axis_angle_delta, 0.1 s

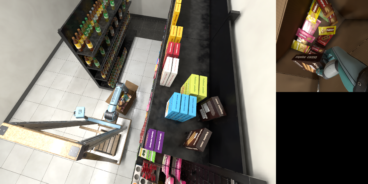R 666 -52 326, -88 24 -42, 33 -32 -89, 30, tips 15 23 124, 22 68 125, 4 67 125, -12 67 122, -28 65 110. Camera 46 -499 2352, 38 10 -92, 24 -97 -1

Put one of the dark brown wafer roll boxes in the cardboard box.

position: 0.6 0.7 -6.3; rotation: 0.98 -0.18 -0.02 1.0; gripper: 1.5; thumb: -0.2 1.7 -0.4; index: 0.0 -0.8 -0.2; middle: 0.0 -0.4 -0.1; ring: 0.0 -0.3 -0.1; little: 0.0 -0.1 -0.1
